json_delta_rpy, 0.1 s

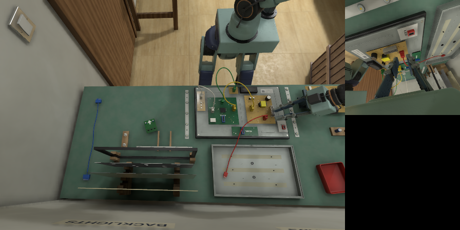R 415 153 99, 1 -62 -79, 100 0 2, 28. Base. Camera 725 -276 880, -36 -6 -93, -2 100 -5

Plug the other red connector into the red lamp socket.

{"arm": {"position": {"x": 0.3, "y": 9.9, "z": 14.1}, "rotation": {"roll": 2.0, "pitch": -1.5, "yaw": -1.8}}}
